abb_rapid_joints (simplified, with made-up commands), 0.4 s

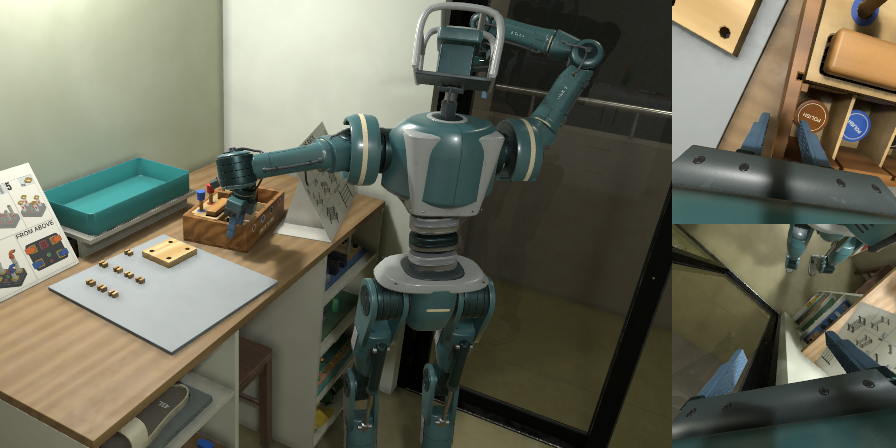R joints -21 142 60 104 -37 98 -145, 329 -172 472, 0 1 -100, -34 94 1, 110. L joints 95 114 -117 122 -117 69 80, 242 525 65, 9 19 -98, 91 -42 0, 40. Torso joints 491. Base. Camera -1376 524 869, 89 -17 -43, -15 -99 7
T_ROB_R: MoveAbsJ [-20.6,141.9,60.1,103.6,-36.7,97.9,-144.8], v10, fine, tool0;
T_ROB_R: g_MoveTo 110.0;
T_ROB_L: MoveAbsJ [94.6,113.8,-117.5,121.9,-117.0,68.9,80.2], v10, fine, tool0;
T_ROB_L: g_MoveTo 40.2;
Set_torso [491.2];
Set_base [0.0,0.0,0.0];

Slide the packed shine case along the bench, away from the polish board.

T_ROB_R: MoveAbsJ [-20.7,141.9,60.1,103.5,-36.7,97.9,-144.9], v10, fine, tool0;
T_ROB_L: MoveAbsJ [94.6,113.7,-117.5,121.8,-117.0,68.9,80.2], v10, fine, tool0;
T_ROB_L: g_MoveTo 0.2;
